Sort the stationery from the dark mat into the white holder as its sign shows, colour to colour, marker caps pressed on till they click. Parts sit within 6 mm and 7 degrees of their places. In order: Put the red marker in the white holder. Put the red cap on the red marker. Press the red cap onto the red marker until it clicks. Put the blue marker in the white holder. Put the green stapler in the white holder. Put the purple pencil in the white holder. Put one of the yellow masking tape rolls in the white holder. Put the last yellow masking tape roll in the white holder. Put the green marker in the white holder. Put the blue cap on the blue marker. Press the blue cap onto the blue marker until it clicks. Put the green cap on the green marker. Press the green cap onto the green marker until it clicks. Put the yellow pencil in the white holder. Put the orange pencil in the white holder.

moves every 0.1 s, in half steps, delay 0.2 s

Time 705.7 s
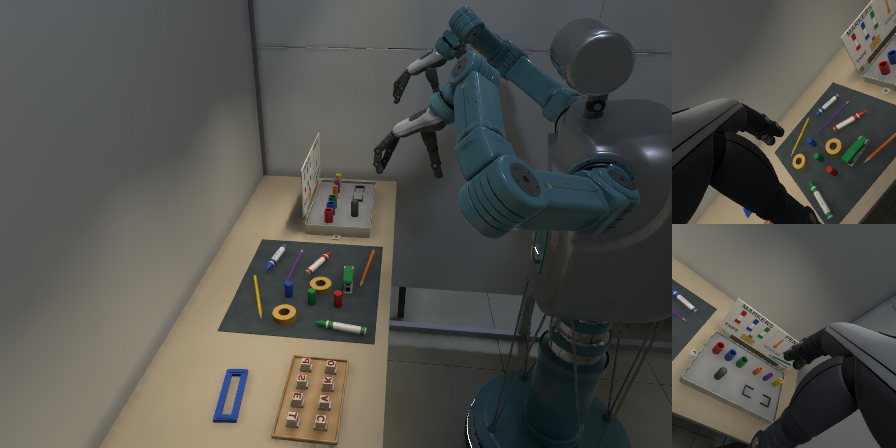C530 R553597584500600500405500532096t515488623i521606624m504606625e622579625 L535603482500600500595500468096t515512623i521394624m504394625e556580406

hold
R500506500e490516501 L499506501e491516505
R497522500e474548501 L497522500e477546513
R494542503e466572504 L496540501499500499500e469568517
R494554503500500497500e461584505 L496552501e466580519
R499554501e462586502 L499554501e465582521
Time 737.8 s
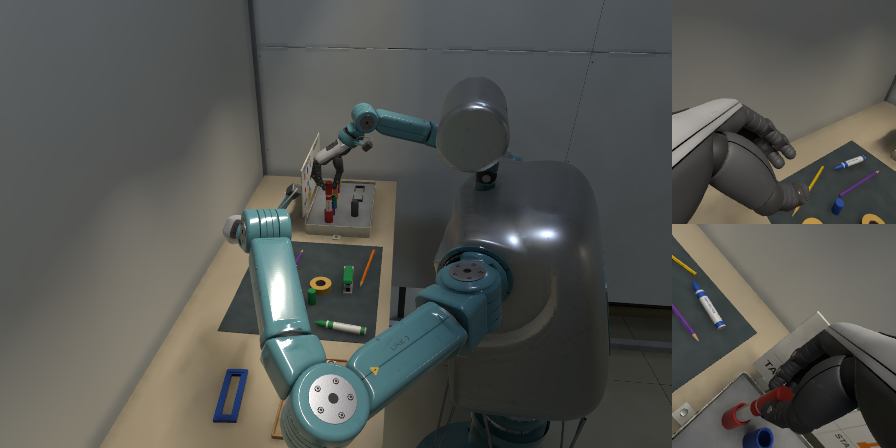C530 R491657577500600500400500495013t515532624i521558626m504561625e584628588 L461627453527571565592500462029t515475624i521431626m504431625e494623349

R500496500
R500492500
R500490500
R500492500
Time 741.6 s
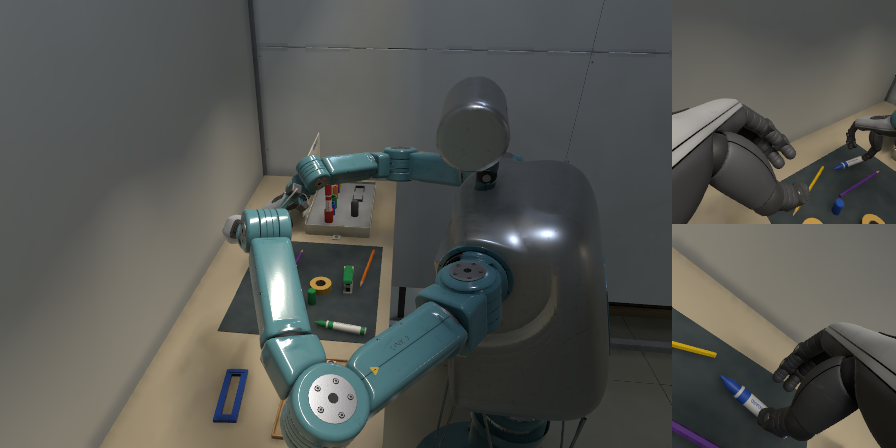C530 R454677529501600500405500530031t515524624i521570626m504570625e539636562 L461627453527571565592500462029t515475624i521431626m504431625e494622349

hold
hold
hold
R499522501t500499500i500502500m500502500
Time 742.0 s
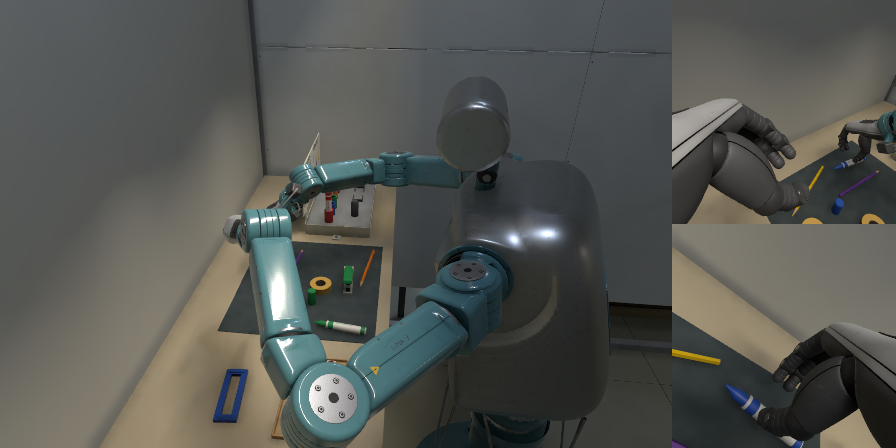C530 R453678529500600500405500531031t515524624i521570626m504570625e538637561 L461627453527571565592500462029t515475624i521431626m504431625e494622349

R499542501500502503500
R499548501m500501500
R500542503500500500500t500499500
R500534500
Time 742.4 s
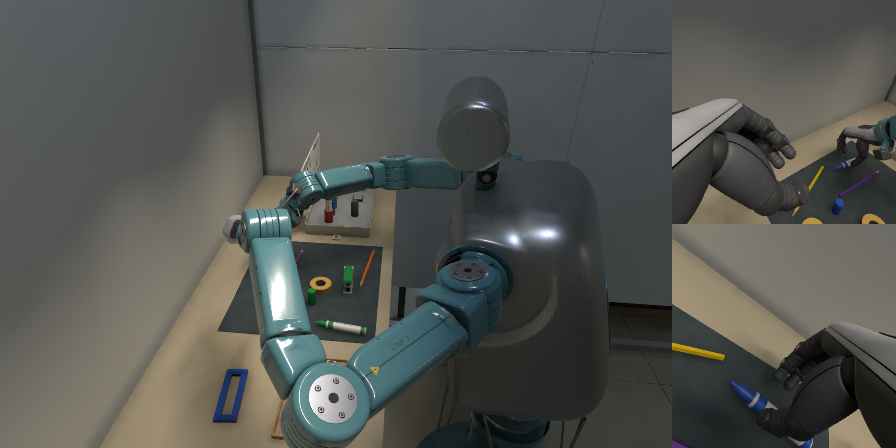C530 R453685529499600500405499532033t515523624i521571626m504571625e539641561 L461627453527571565592500462029t515475624i521431626m504431625e494622349

R500526500
R500514500
hold
hold
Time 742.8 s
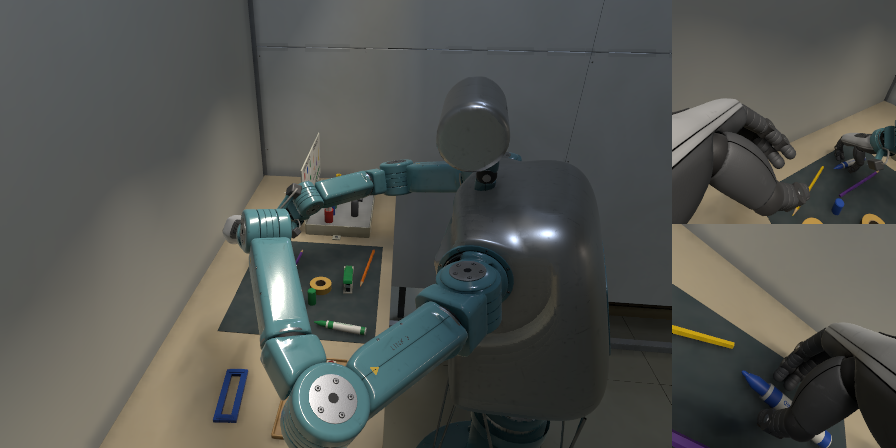C530 R453691529500600500405500531034t515523624i521572626m504571625e539644560 L461627453527571565592500462029t515475624i521431626m504431625e494622349

Rt500503500i500496500m500497500
Rt500505500i500494500m500495500
Rt500505500i500493500m500495500
Rt500504500i500493500m500495500
Rt500504500i500493500m500495500
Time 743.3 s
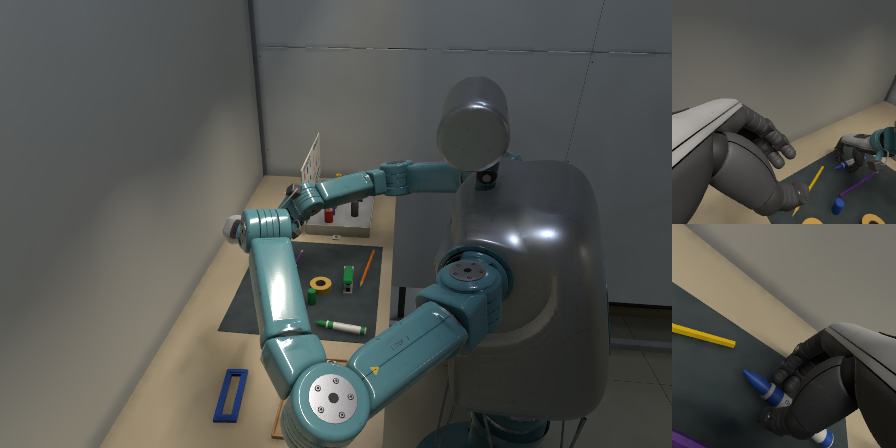C530 R453691529500600500405500531025t515527624i521567626m504567625e539644560 L461627453527571565592500462029t515475624i521431626m504431625e494622349

Rt500504500i500493499m500495500
Rt500504500i500492499m500495500
Rt500499500i500497500m500495500
Ri500499500m500494500
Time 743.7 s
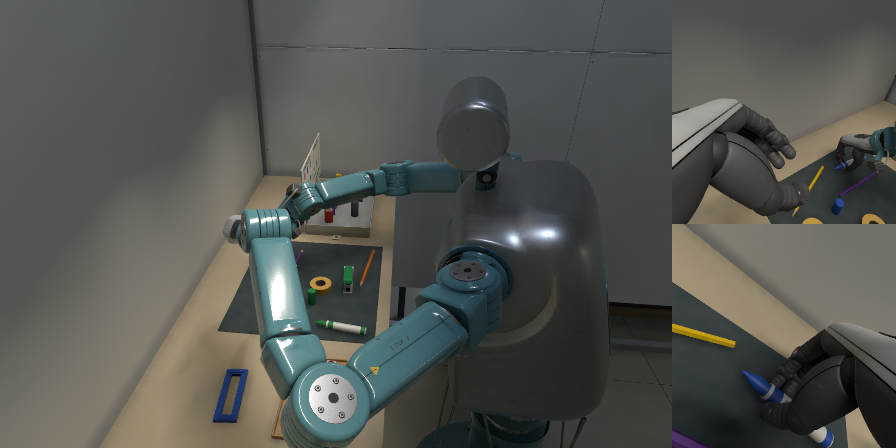C530 R453691529500600500405500531016t515530625i521560626m504561626e539644560 L461627453527571565592500462029t515475624i521431626m504431625e494622349

Rt500505499i500496499m500499499
Rt501513497i499492497m500499498
Rt501520495i499489496m500497498
Rt502519494i499488496m500495498
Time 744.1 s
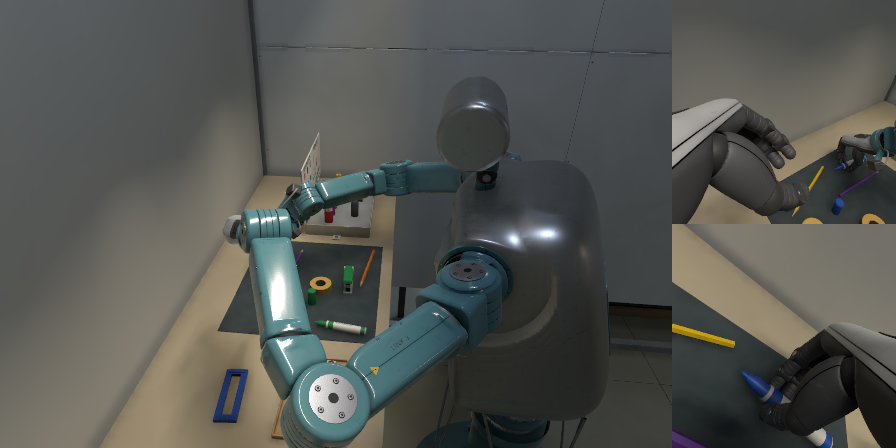C530 R453691529500600500405500531014t515530625i521558626m504560625e539644560 L461627453527571565592500462029t515475624i521431626m504431625e494622349

hold
Ri499487495m500494497
hold
hold
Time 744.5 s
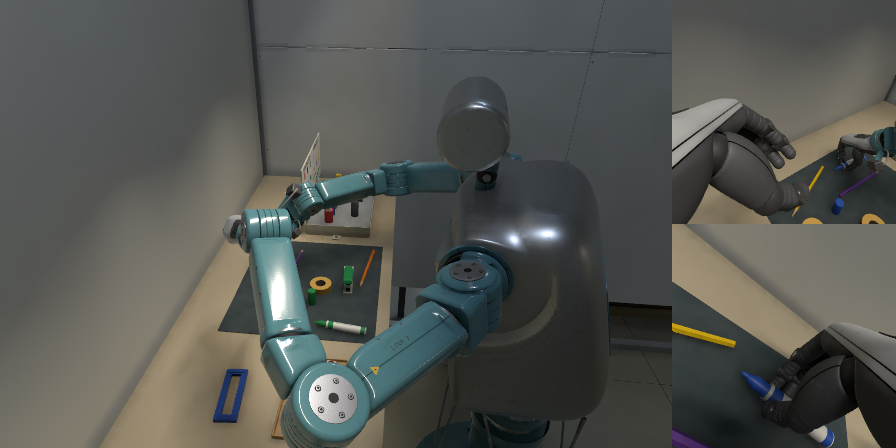C530 R453691529500600500405500531013t515532624i521558626m504560625e539644560 L461627453527571565592500462029t515475624i521431626m504431625e494622349

R500486500
R501468501499500501500
R504448507490502504500
R508434515481504506500e520476531
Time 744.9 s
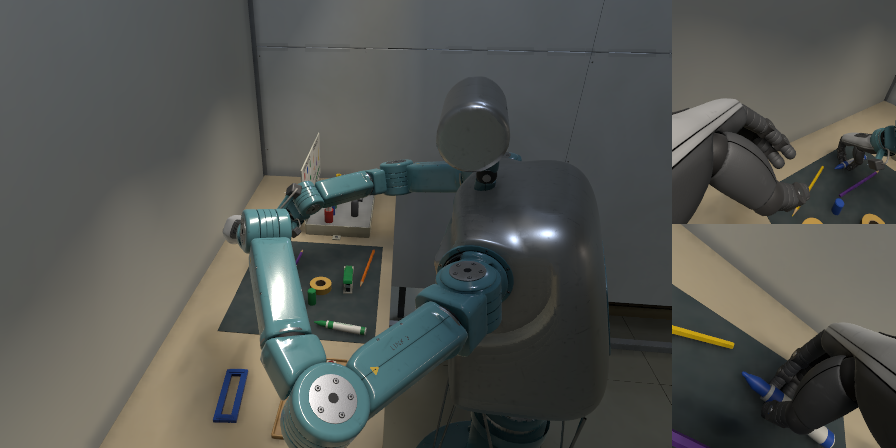C530 R453688529499600499405500531013t515531624i521558626m504559625e539642561 L461627453527571565592500462029t515475624i521431626m504431625e494622349

R514416525471506510500e533472543
R520408531467508511500
R525404537465508512500
R528408540464508514500
